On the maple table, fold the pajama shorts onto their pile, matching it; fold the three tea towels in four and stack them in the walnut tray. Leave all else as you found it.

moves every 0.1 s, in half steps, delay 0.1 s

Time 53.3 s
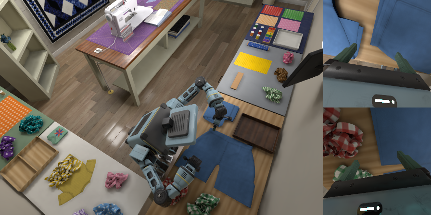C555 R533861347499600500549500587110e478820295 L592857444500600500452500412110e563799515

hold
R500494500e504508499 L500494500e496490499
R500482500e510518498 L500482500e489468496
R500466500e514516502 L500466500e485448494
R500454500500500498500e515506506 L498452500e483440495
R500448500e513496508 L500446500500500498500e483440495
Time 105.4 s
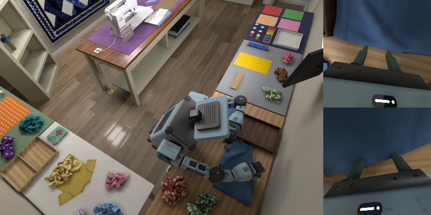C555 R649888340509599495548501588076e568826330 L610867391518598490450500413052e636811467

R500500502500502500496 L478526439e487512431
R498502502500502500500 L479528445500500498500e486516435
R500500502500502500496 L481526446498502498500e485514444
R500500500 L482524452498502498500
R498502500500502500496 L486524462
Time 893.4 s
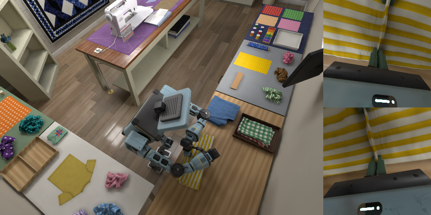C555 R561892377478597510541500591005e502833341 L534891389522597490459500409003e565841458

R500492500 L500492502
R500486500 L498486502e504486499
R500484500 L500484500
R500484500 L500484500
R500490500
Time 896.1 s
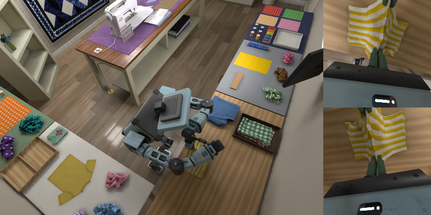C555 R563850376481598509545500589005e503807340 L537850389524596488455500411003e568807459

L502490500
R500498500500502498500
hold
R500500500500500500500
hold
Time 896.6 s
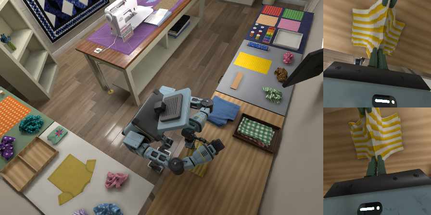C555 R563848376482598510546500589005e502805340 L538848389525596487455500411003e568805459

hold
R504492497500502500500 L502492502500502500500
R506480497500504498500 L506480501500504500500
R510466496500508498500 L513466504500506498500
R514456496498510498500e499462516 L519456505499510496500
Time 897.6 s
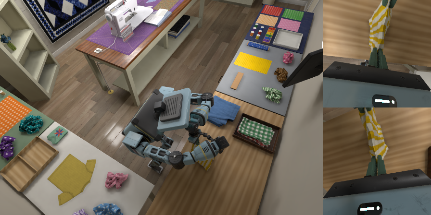C555 R569830373487599511559499581005e503794347 L545830390526595482441501419003e568794466

R515458494499520494500 L529458505501518494500
R513468494497520494500 L529468505501518496500
R509476494499522494500 L530476507499520496500
R507480495499524494500 L530478509499522494500
R507480495501526494500 L530480509499524492500
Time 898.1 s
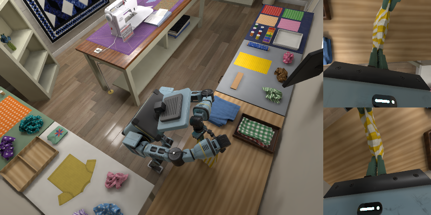C555 R572820372495599512575496566005e502788350 L554820393527593476426504433003e569791474

R507480495501526492500 L530482509501526492500
R505482493501528492500 L532484511501528494500
R505482493501530492500 L532484511501528492500
R505484493503530491500 L532484511501528492500
R505486493502530489500 L532486509503530491500
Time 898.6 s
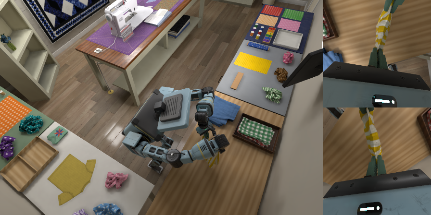C555 R574815370506599512589489544005e499785346 L563815396527592470412510453003e571792481

R505486491502532489500 L532488507502530489500
R505488493503532491500 L531488503500528490500
R505490493505530491500 L531488501500528490500e503502518
R505492491505528491500 L530492497502526489500e500496514
R504494489502528489500 L527492494504526487500e501500504
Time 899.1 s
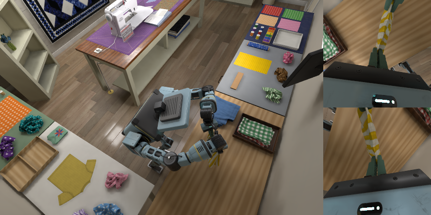C555 R575812368517598512596481519005e496784342 L570812397526590465405518476003e572793485

R506496489502528489500 L529492489504526487500e502506498
R508494489502528489500 L530494485504526487500e500500498
R508496489504530489500 L534496482504526487500e499500494
R508494489504532487500 L538494482504528487500
R510496486504532485500 L539496480506528485500
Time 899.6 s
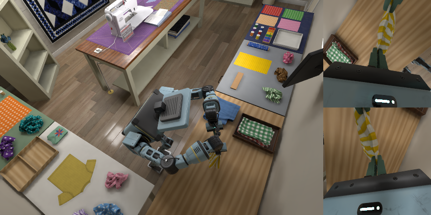C555 R577811365531595507595470489005e491783336 L580811392527588461405530504003e572794484

R510496486504532485500 L541496479506528485500
R510496486506530485500 L541496477506528485500
R510494484506528485500 L541496479504526485500
R510496486506526485500 L539498480504524487500
R508496489506524487500 L536498482504522487500
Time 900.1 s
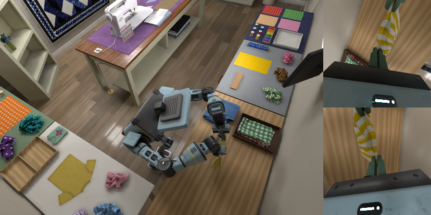C555 R580810361545589501583458462004e487782331 L591810387528587459413541528003e572794480

R507498491506520489500 L530498483504520489500
R505498491504516489500 L524498488505516491500
R505498493503512491500 L517498491503510493500
R503498495503508495500 L511498494501506496500
hold
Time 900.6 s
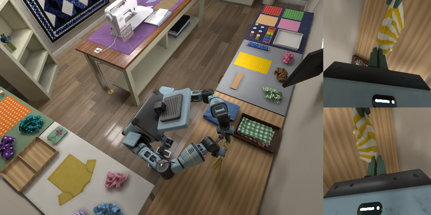C555 R582809359552585498573454450004e485782329 L597809383529586457421546540003e571795476

hold
L500500502500500498500
hold
hold
hold
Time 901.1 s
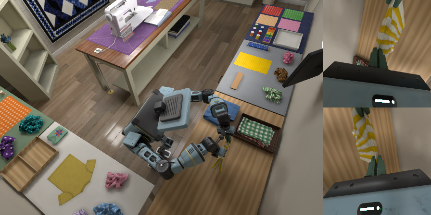C555 R582809359552585498573454449004e485782329 L597809383529586457422547541003e571795476

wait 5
B501502500
B502505500
B504508500
B506511500
B508514500
B509517500
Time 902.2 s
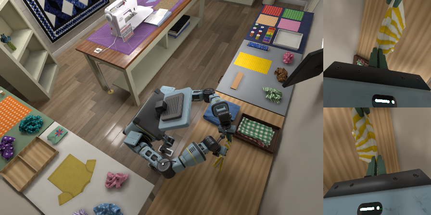C555 R585809361553585498573454449004e489782332 L600809386529586457422547540003e576795479

B511519500
L502500502 B512522500
B513525500
B515527501
B516529501
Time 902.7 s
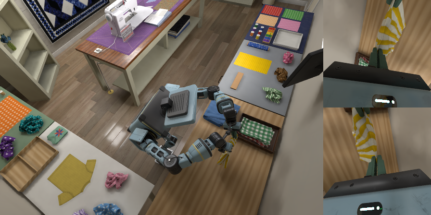C555 R595809367553585498573454449004e498782338 L610809392529586457422547541003e585795485

B517532500
B518534500
B519535500
B520536500
B521537500
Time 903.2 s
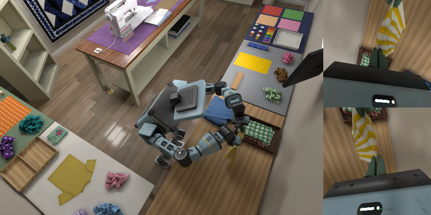C555 R614809380553585498573454450004e519782351 L629809404529586457422547540003e605795498

B521538501
B521539501
B522540500
B522540500
R500500498 B522539500
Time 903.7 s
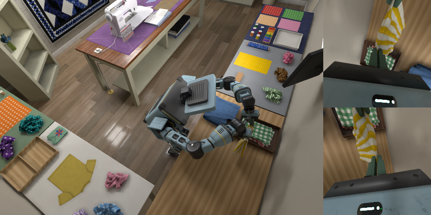C555 R634809393553585498573454450004e539782364 L649809417529585457421547540003e625795512

B521539500
B521539500
B521538501
B520537501
B519536500
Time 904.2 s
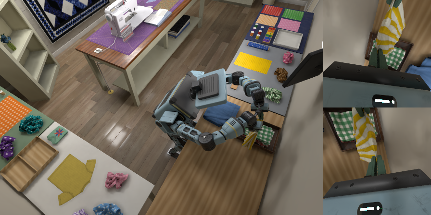C555 R653809404553585498573454450004e556782374 L668809429529585457421547540003e642795522

B519535500
B518533500
B517530500
B516528500
B515526500
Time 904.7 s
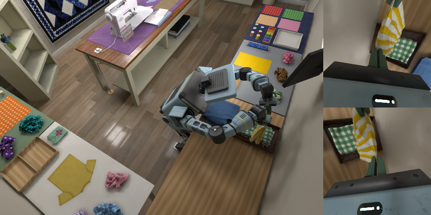C555 R672809417552585498573454450004e576782387 L687809441529586457421547540003e662795535

B513524500
B511522501
B510519501
B509516500
B507513500
